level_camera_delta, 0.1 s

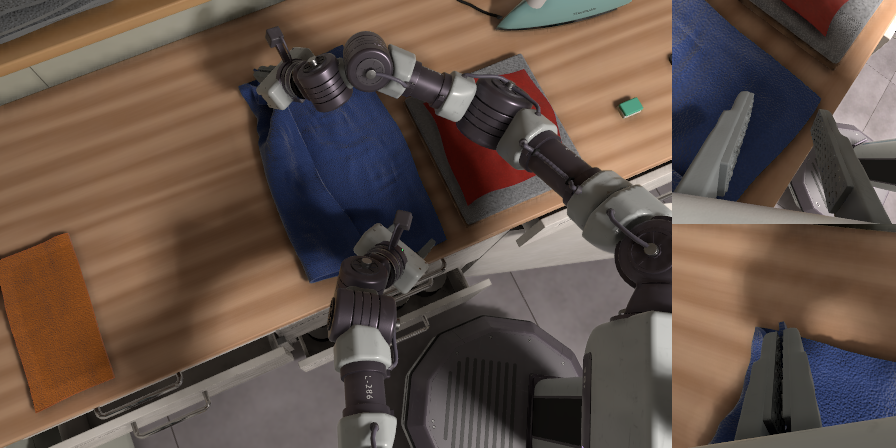R -146 1047 583, -57 68 45, 62 0 79, 3. L 144 1042 269, 47 70 54, 75 0 -66, 50. Camera 1097, 0 96 27, 100 0 0

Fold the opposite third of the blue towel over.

R516517512500505500497 L500500500
